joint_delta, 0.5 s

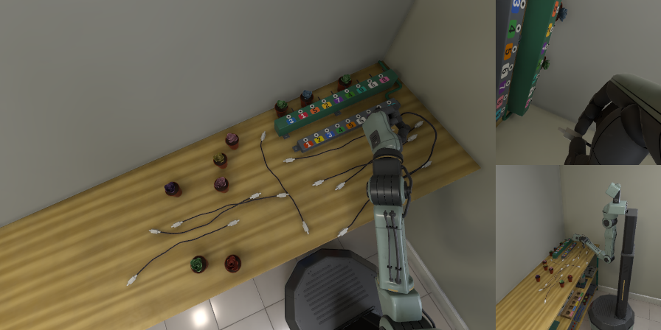R joints 22 -7 124 -34 -40 -48, 524 -311 205, 16 -96 -23, 99 15 7, 0, tips 23 42 129, 25 66 132, 8 54 76, -13 52 68. Torso joints 691. Base. Camera 347 191 840, 38 -8 -92, -45 -88 -11

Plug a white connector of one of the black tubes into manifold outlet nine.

R634625319844552188501t504525485i505477484m500500500r500500500 B500500500
